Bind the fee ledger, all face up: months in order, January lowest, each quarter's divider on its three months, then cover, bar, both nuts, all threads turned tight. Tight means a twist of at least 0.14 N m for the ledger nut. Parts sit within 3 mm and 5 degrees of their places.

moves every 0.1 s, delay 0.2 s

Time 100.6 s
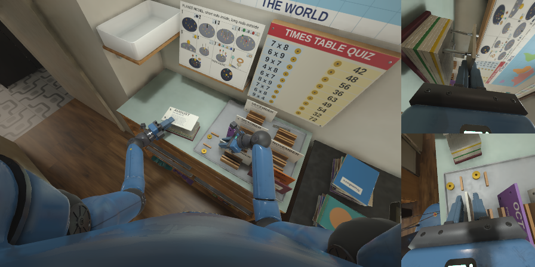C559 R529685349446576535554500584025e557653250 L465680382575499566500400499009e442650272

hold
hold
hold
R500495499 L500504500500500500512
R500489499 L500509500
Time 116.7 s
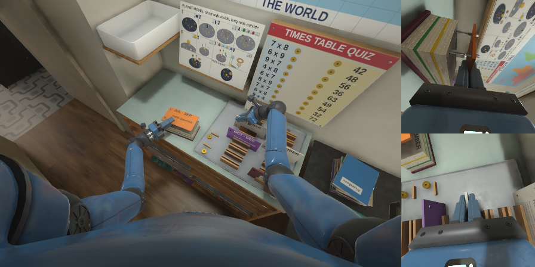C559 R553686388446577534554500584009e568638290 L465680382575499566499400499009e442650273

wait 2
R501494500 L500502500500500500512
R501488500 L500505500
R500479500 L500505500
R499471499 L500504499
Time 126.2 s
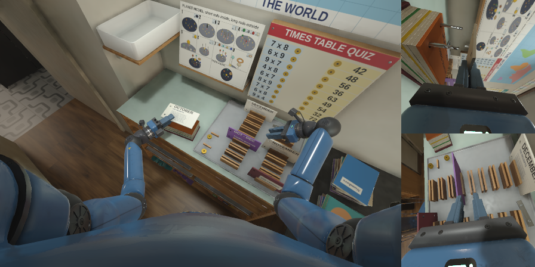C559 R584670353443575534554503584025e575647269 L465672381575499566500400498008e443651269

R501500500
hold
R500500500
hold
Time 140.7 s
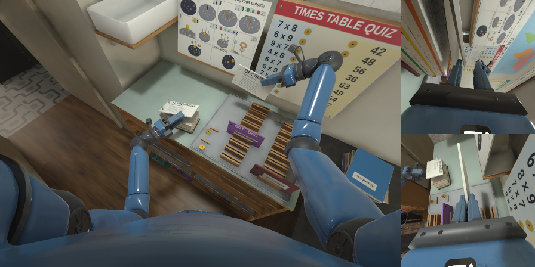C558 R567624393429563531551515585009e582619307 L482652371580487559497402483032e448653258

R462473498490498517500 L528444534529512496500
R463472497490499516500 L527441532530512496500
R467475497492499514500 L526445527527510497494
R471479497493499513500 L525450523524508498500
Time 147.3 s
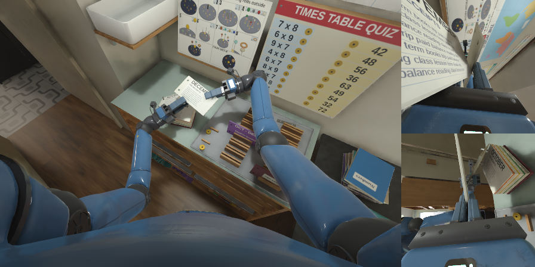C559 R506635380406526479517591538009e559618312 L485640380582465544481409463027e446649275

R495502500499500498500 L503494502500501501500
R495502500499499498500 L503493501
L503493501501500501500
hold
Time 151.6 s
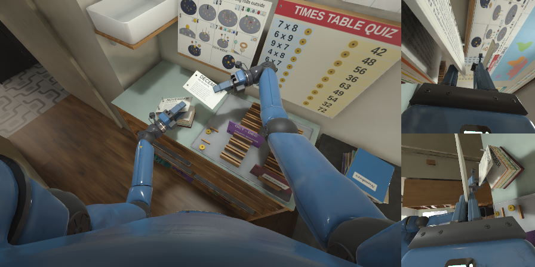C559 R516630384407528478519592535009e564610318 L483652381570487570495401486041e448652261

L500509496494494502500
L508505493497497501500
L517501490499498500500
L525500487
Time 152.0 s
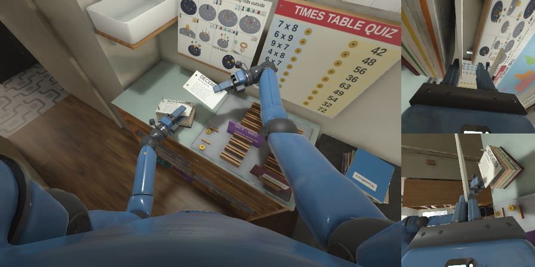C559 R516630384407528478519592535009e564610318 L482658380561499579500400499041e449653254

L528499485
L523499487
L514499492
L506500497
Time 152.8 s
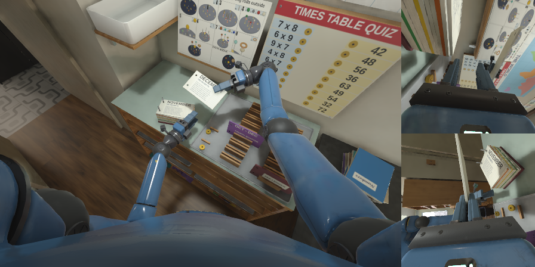C559 R516630384407528478519592535009e564610318 L496659373560500580500400500041e449653247

L497505495
L494509491499501501500
L491513489498501502500
L488516492497500502500
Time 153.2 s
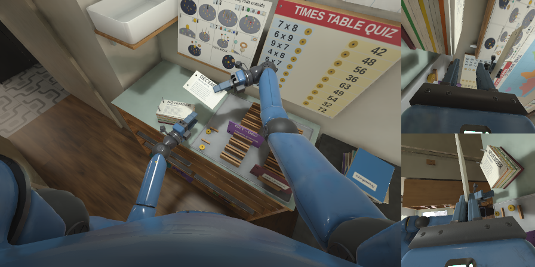C559 R516630384407528478519592535009e564610318 L495660372560501580501400501041e449653246

L486517497497500502500
L485518501497500502500
L485517504497500502500
L488513504497500502500
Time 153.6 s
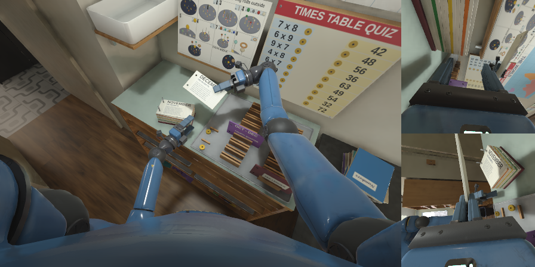C559 R516630384407528478519592535009e564610318 L489668368560507579504400505067e449653243

L493508503
L498504504
L501501506
L501500506
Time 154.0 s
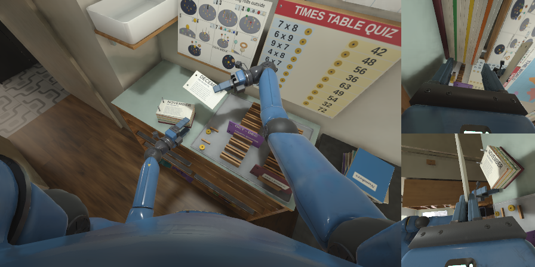C559 R516630384407528478519592535009e564610318 L485673370560510579506401508067e449653245

L501500506
L501499505
L501499504
hold
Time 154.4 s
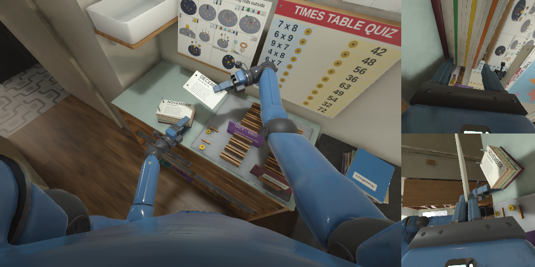C559 R516630384407528478519592535009e564610318 L486673373560510579506401508067e449653248

hold
L499499497
L499499494
L498500491
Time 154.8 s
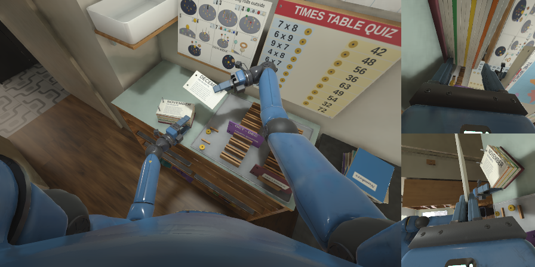C559 R516630384407528478519592535009e564610318 L486673373560510579506401509067e449653248

L498500491
L499500494
hold
hold
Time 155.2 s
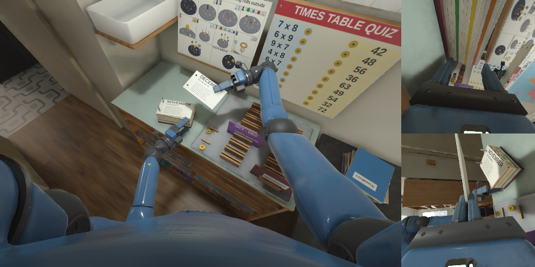C559 R516630384407528478519592535009e564610318 L485673370560510579506401508067e449653245

hold
L500492499502502499500
L500482497505506498466
L500469494509510497500
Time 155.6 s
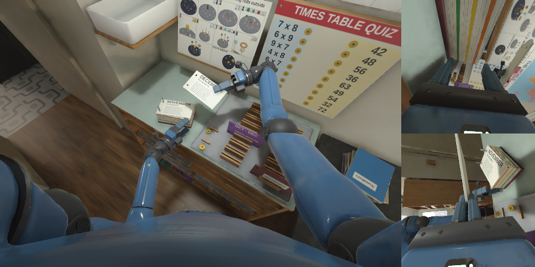C559 R516630384407528478519592535009e564610318 L485673370561510579506400508067e449653244

L501458493512513496500
L501454500514516495500
L502456510515518494500
L503461524515518494500
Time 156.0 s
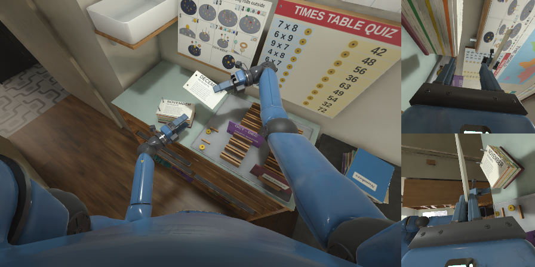C559 R516630384407528478519592535009e564610318 L485658368573496568501400493050e450653247

L504465534515518494500
L506469536514516495500
L511474532511512496500
L518480523506507498500
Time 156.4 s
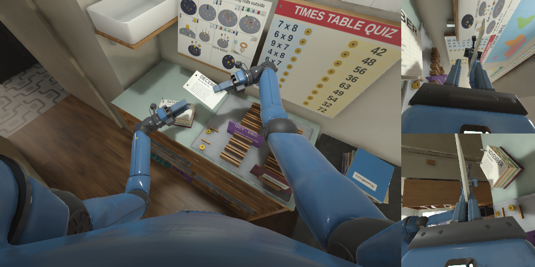C559 R516630384407528478519592535009e564610317 L487639381588473540485406469033e446648278

L523486514503503499500
L519491507
L512495503500500500468
L506498502
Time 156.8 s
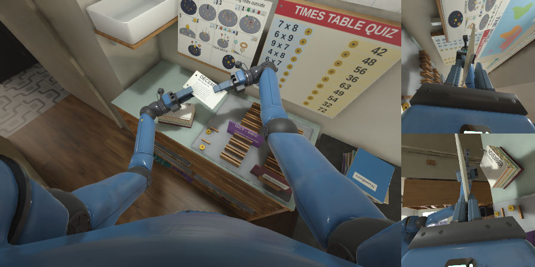C559 R516630384407528478519592535009e564610318 L495633388590469531481409464033e446644290

hold
hold
hold
hold
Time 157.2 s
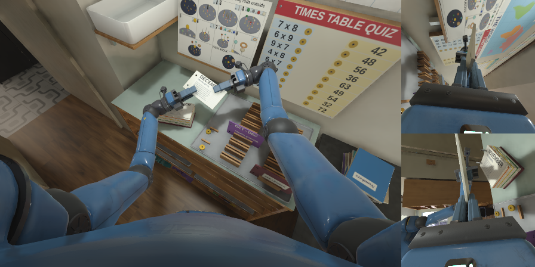C559 R516630384406528478519592535009e564610318 L497632389590469532481408465009e448643291

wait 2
R500497500 L499498499
R500492500e500494499 L499493499e500493500
R500485500e500486499 L500485499e500484500
R501478500e500481499 L500478499e500479500
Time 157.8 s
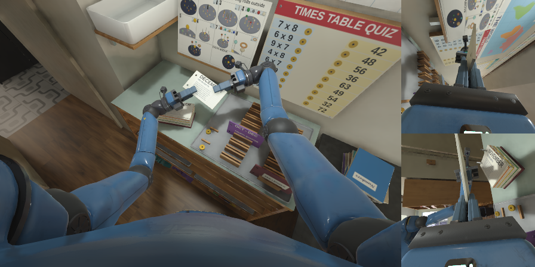C559 R516630384407528478519592535009e564610318 L497632389590469532481408465009e448643291

R501474499e500482499 L500474499e500480500
R500476500e500482499 L500476499e500480500
R500480500e500482499 L499480500e500480500
R500481500e500482499 L499482500e500480500
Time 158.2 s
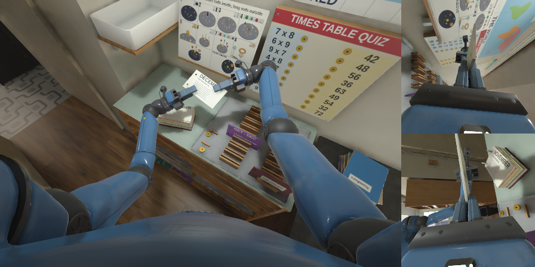C559 R516628384407528478519592535009e564609318 L497630389590469532481409464009e448642291

R500481500e500482499 L500482500e500480500
R501480500e500481500 L500481499e500480500
R501480500e500481500 L500481499e500481500
R500481500e500482499 L500481499e500481500
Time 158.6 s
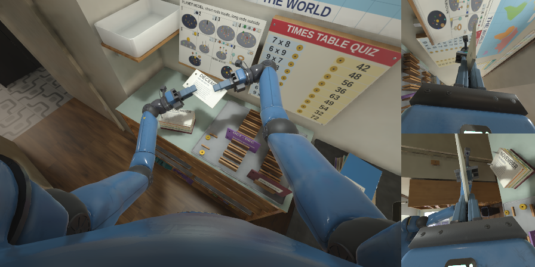C559 R516628384407528478519592535009e564610317 L497631389590469532481408465009e448643291

R500482500e500482499 L499482499e500481500
R500486500e500482499 L499486500e500480500
R500493500e500488499 L500493500e500486501
hold
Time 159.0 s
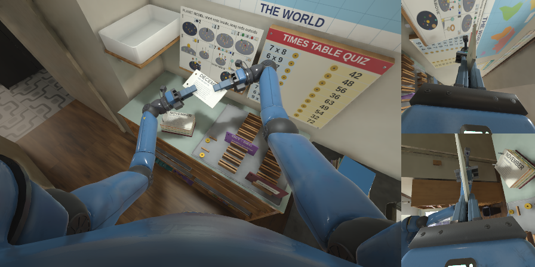C559 R516629384407528478519592535009e564609318 L497631389590469532481408465009e448642291

hold
hold
hold
R500499500500500500519 L499499499
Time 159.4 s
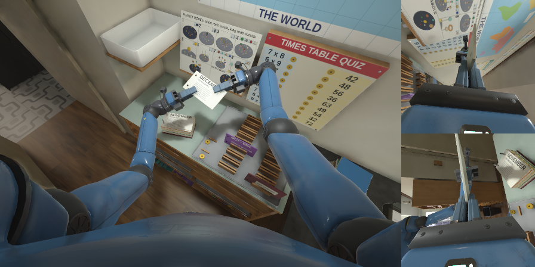C559 R516630384406528478519592535009e564610318 L497632389590469532481408465009e448643291

hold
hold
hold
hold
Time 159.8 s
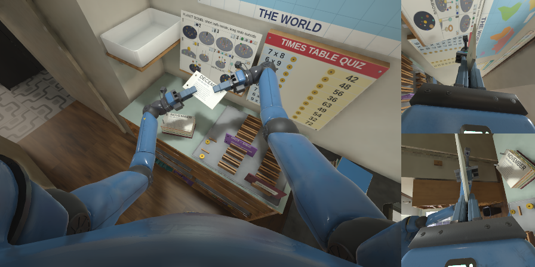C559 R516630384407528478519592535009e564610318 L497632389590469532481408465009e448643291

hold
hold
R505498500 L498500499
R512496501 L494502497
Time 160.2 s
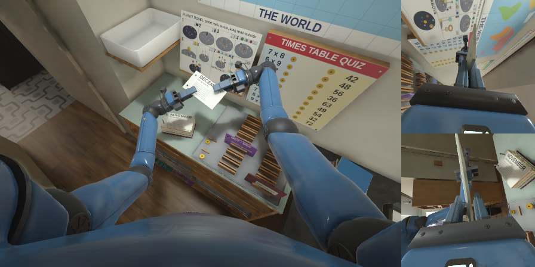C559 R516630384406528478519592535028e564610318 L497632389590469532481408465009e448643291

R519499501503500498500 L488507496499498500500
R525506500507500495500 L482514496497496501500
R522519493512500491500 L476524497494493501500
R517533486518500487496 L473533498492490502500
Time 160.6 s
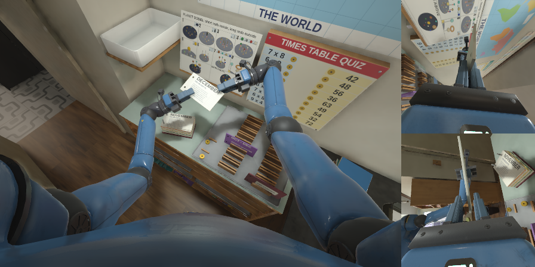C559 R522630385407531479521590538028e566609318 L493635388589470534482408466009e447644289

R512542481522500485500 L472538498490487502500
R510544480523500484500 L471540498489486502500
R510545480523501483500 L471542499489486502500
R511544481524500483500 L471542500490486503500
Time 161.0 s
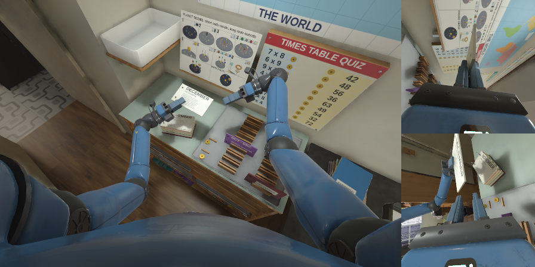C559 R530645379416553491537570561024e567622308 L481650387583478552489404476009e445647281

R511544482524500483500 L471542499490486503500
R511543483523500483500 L471542499489486503500
R511541483521500485500 L475538499490488502500
R510539485519500487500 L480533499493490501500
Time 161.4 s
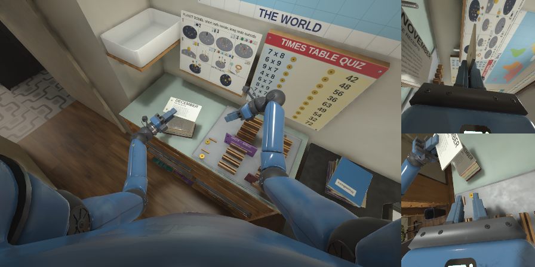C559 R535665371432572515551532580024e564640288 L468669387570491571497401490009e444650272

R507531490514500490500 L488524499495494501500
R503520495507500494500 L495514499
R501510498503500498500 L499506500
L500502501500499500500
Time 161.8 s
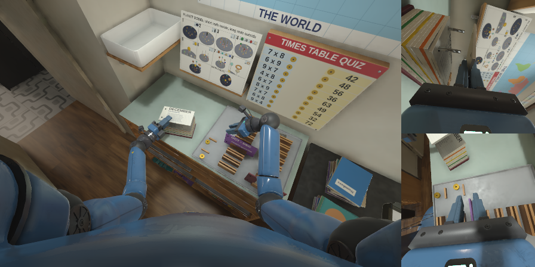C558 R538681366446577534554501584024e560649267 L460683387561500579500400500009e444651270

hold
hold
hold
hold
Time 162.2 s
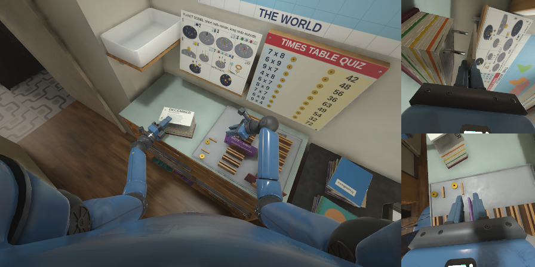C559 R538682365446577535554500584024e560649266 L460683386560500580500400500009e444651269

R500508500 L500502500
R500518500 L500505500501501500500
R500523499 L500505500
R500524499 L500506500
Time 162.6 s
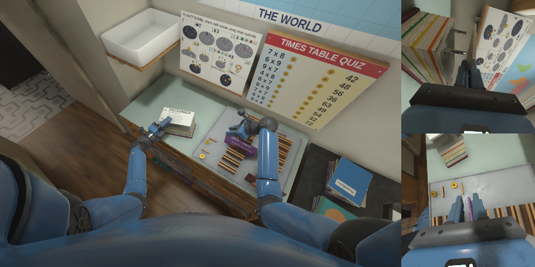C559 R538686365446577535554500584024e560650266 L460684386561500579500400500009e444651270

R501518499 L500508500
R501511500 L500510500
R500505500 L500507499
hold
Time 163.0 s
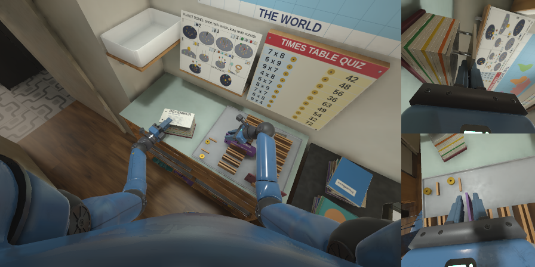C559 R539694365446576535554500584024e560650265 L460687387561499579500400499009e443650272

L500499500
R500499500500500500476
hold
hold
hold
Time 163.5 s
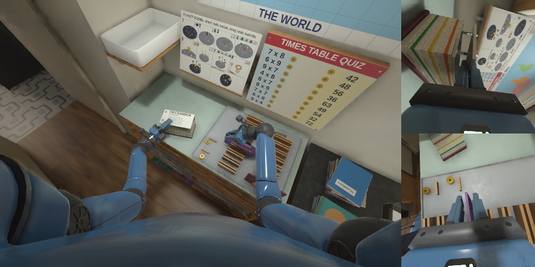C559 R538695365446577535554500584024e560650265 L460689386561500579500400499009e443650273

hold
hold
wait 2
R500495500 L500500500500500500510
R500488500 L500500500500500500505
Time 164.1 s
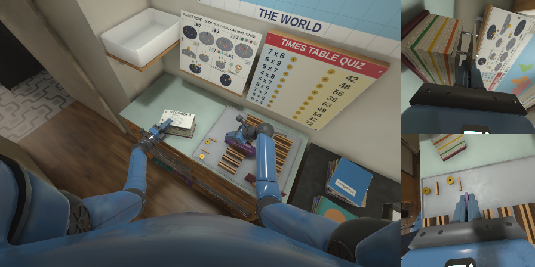C559 R538695365446577535554500584009e560650265 L460689386561500579500400499009e443650273

R500479499
R500471499
R500467500
R500466500
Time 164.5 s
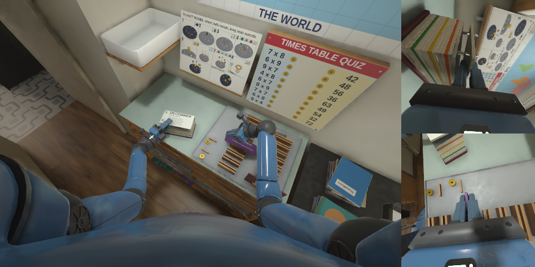C559 R539686365446577535554500584009e560650265 L460689387561500579500400499014e443650273

R499467500
R498469499499500501500 L501500499
R493473498498500503500 L504499496
R486478496496499506500 L509499491
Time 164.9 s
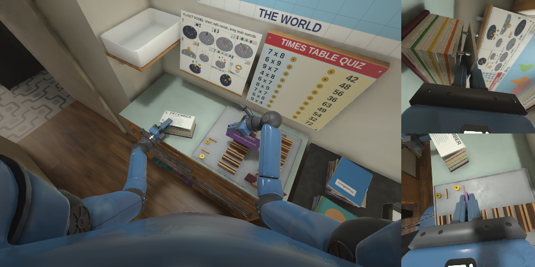C559 R538673365446577535554500584009e560649267 L460689387561500579500400499014e443650273

R478484494494498509500 L521500480
R473488493492498511500 L531499470501500499518
R471489492492498512500 L534495464506503499500
R472489492492498512500 L531491463511506499500
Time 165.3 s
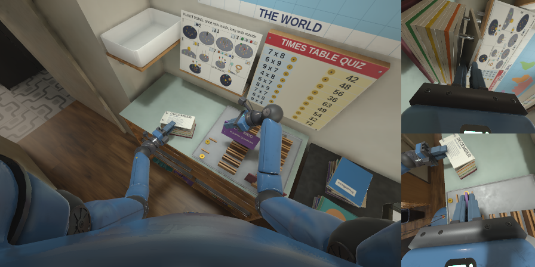C559 R529664363436572527552515584009e560648271 L469689378561499579500400499014e447652262

R471489492491498512500 L524486466518509498500
R471490493491498512500 L516483469524512497500
R471490493492498512500 L512481470526513497500
R471489493492498512500 L511481470527513497500
